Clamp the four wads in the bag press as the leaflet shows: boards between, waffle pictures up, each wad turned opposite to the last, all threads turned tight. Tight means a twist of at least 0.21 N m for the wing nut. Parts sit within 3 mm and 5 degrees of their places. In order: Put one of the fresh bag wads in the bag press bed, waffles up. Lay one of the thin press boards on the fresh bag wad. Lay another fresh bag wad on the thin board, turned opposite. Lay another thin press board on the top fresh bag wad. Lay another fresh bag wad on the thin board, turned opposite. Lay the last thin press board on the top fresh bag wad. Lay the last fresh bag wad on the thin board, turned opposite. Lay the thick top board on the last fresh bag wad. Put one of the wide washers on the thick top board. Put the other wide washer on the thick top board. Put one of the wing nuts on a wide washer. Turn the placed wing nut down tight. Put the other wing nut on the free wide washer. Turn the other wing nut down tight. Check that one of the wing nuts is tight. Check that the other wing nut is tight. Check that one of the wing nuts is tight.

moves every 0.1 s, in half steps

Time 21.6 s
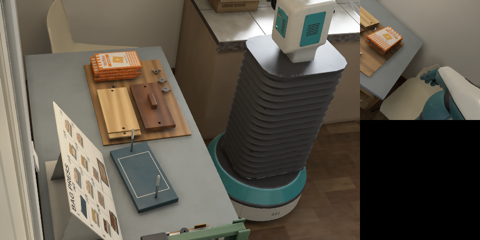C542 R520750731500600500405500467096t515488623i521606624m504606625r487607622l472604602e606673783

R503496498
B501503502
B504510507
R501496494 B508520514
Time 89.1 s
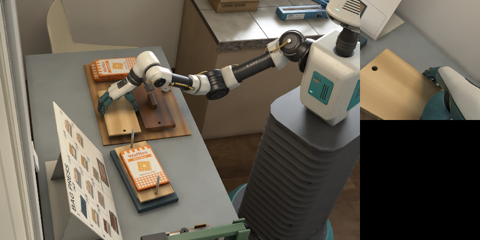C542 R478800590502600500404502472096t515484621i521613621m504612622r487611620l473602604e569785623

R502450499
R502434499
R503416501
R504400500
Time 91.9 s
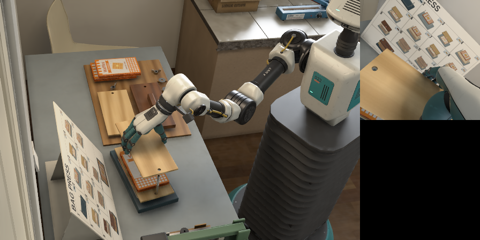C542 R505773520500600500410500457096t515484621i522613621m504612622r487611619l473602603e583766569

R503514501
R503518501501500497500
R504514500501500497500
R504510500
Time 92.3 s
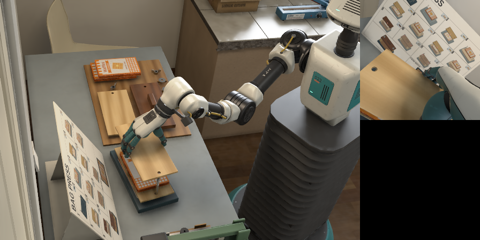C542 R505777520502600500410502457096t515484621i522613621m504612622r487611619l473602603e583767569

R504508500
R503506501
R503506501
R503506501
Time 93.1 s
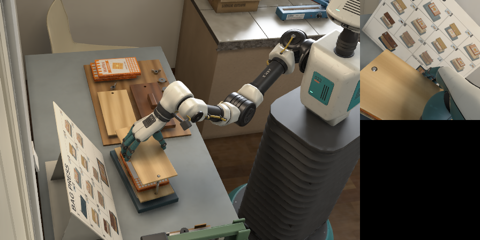C542 R505781520503600500410503457096t515484621i522613621m504612622r487611619l473603603e584769570

hold
hold
R504504500
R504516500
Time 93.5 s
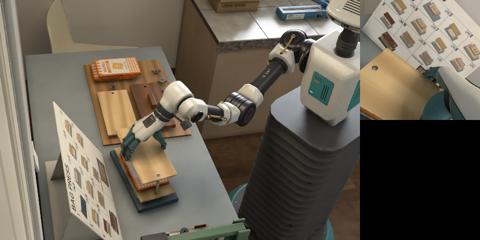C542 R505781520503600500410502457096t515484621i521612620m504611622r487611619l473603603e584769570

R504528500
R503532501
R503536501
R503536501
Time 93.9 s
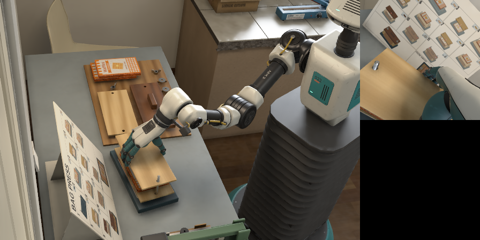C542 R505788520503600500410503457096t516484621i521612620m504611622r487611619l473603603e585773571

R503532501
R503524501
R503518501
R503514501
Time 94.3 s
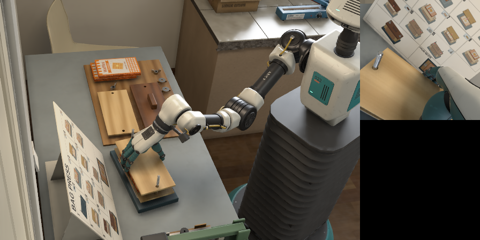C542 R505794520503600500410503457096t516484621i521612620m504611622r487611619l473603603e587776572

R503510501
R502506499
Rt498505501r501496501
hold
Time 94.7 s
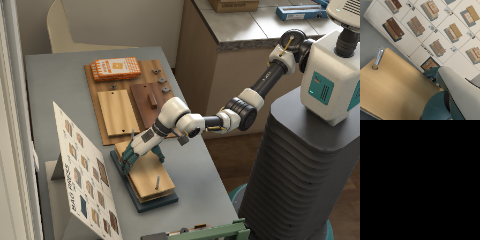C542 R505797520503600500410503457096t515484621i521612620m504611622r487611619l472603603e587777572

R504496500
hold
hold
R503496501t499502501i500497502m500499500r500498501l500501500
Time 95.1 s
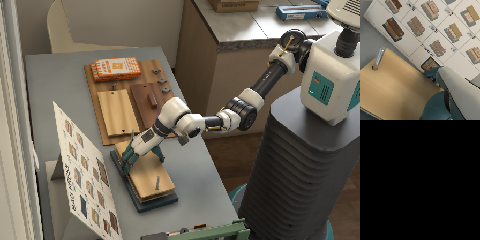C542 R505797520503600500410503457096t515484621i521612620m504611622r487611619l472604603e587777572

Rt499500500i500500501m500500501r500500501
Rt500498499i500502499m500502499r500502499l500501499
Rt500497498i500504497m500504497r500503497l500503498
Ri500502497r500503497
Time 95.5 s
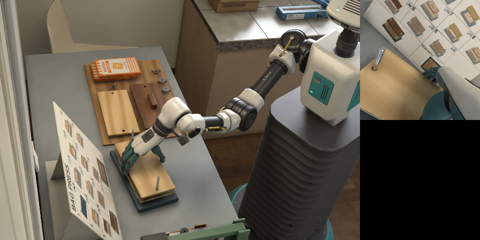C542 R505797520503600500410502457096t515481620i521615619m504613621r487613618l472605601e587777573

Rt500498498i500501499r500504497l500504498
Rt500498499l500508494
Rt500498499m500501500l500506495
hold
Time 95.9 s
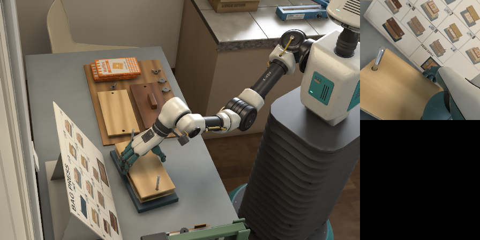C542 R505797520503600500410503457096t515478618i521616618m504616620r487617615l473611597e587777573

hold
R503474501
R503448501
R502420499
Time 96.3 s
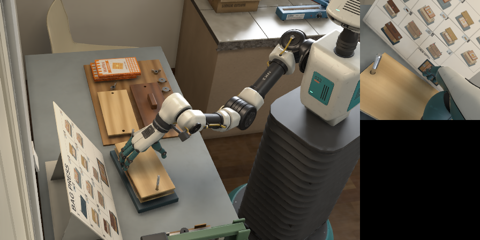C542 R505791520503600500410502457096t515478617i521616618m504616620r487617615l473611598e586775572

R504408500
R504406500
R504416500
R502430499
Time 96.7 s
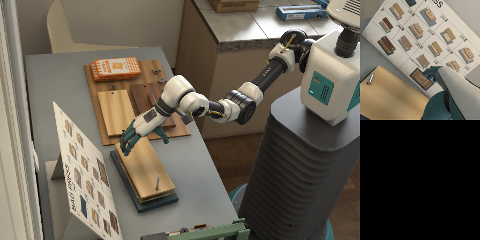C542 R505774520503600500410502457096t515478617i521616618m504616620r487617615l473611598e583766569

R502444499
R503466501
hold
hold
hold
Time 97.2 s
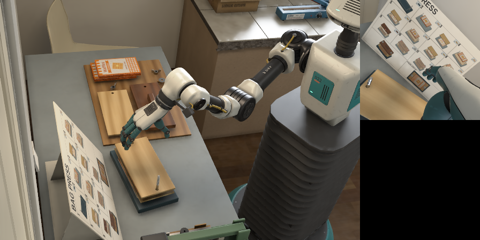C542 R505768520503600500410503457096t515478617i521616618m504616620r487617615l473611598e582762568

B498497500
B494488500
B489478501
B486472501
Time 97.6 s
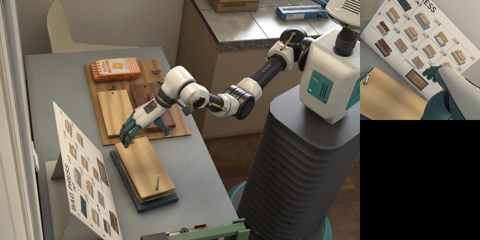C542 R505768524502600501410503457096t515478617i521616618m504616620r487617615l473611598e580762573

R499496510 B486473501
B490480500
B496491500
hold
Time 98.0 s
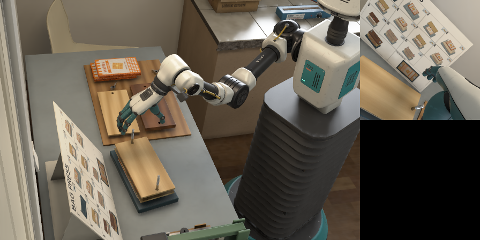C542 R501768536503600500410502457096t515478617i521616618m504616620r487617615l473611598e578761582

hold
hold
hold
hold
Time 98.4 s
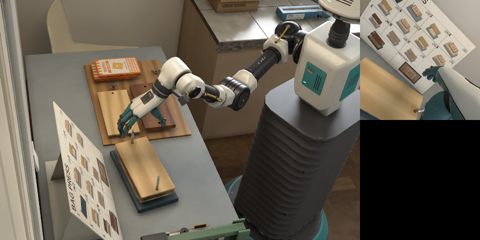C542 R502768533503600500410503457096t515478617i521616618m504616620r487617615l473611598e578762582

hold
hold
hold
hold
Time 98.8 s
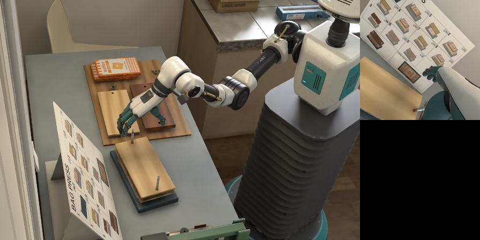C542 R502768534503600500410503457096t515478617i521616618m504616620r487617615l473611598e578762582

hold
R498496520500508500500
R493496542500516500500
R485498563501526502500
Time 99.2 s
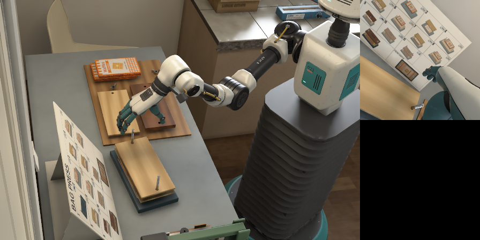C542 R501768538503600500408503461096t515478617i521616618m504616620r487617615l473611598e578763583

R482496577501532502500
R479496588501536502500
R477494596501538502500
R475498600501540502500
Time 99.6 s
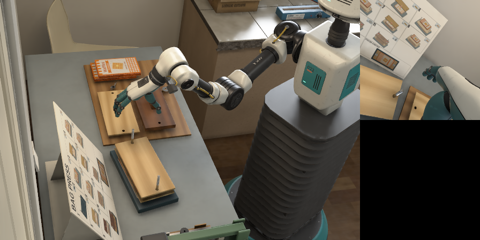C542 R496768555502600500401501485096t515478617i521616618m504616620r487617615l473611598e574768590

R475496600501540502500
R477496599503540501500
R477494599503540501500
R477496599501540502500
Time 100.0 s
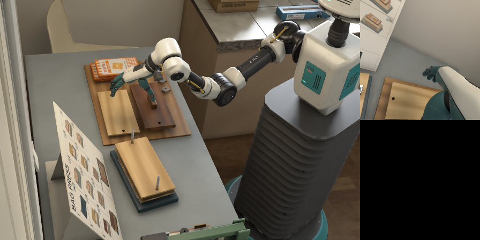C542 R490768575501600500401501513096t515478617i521616618m504616620r487617615l473611598e569771598

R476498597501540502500
R477500599501540502500
R477502599501538502500
R477510596501538502500
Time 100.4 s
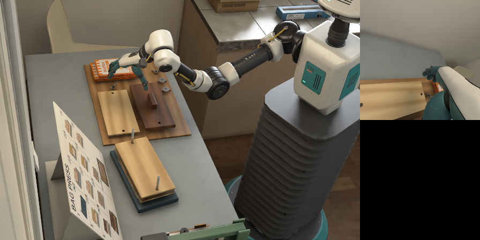C542 R484769595500600500408500539096t515478617i521616618m504616620r487617615l473611598e564772609

R476518597503540501500
R476522597503540501500
R476522597501540502500
R478524598501540502500
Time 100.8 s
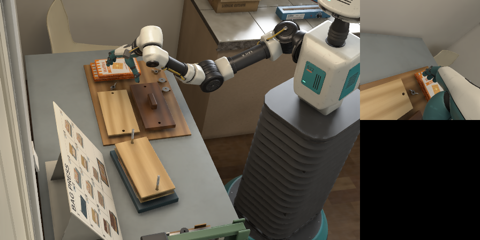C542 R479774615499600501423499563096t515478617i521616618m504616620r487617615l473611598e560772620

R478524598501540502500
R477524596501540502500
R477524596501540502500
R477524596501540502500
